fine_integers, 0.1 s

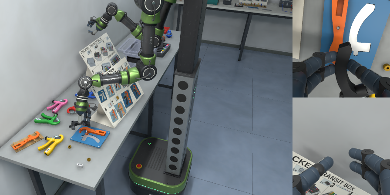R 613 -90 411, 87 -20 -45, 23 -65 72, 24, tips 0 -21 146, 12 20 147, -12 20 147. L 349 490 99, 0 -8 -100, -7 99 -8, 12, tips 0 16 144, 12 -14 146, -12 -14 146. Base. Camera -315 1415 1035, 26 -78 -57, -94 -33 3
61253,-9018,41112,21280,7992,11573,2357,0,-2079,14564,1152,1988,14688,-1152,1988,14688,34868,48962,9856,-1163,31349,-1252,1250,0,1570,14415,1151,-1373,14630,-1152,-1406,14633,0,0,0

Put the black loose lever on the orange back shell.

61225,-9052,41127,21265,7982,11588,2379,0,-2106,14571,1151,2013,14697,-1151,2013,14697,29201,50018,8274,4307,31098,-455,57,0,100,13850,1151,-247,14197,-1151,-285,14198,0,0,-1
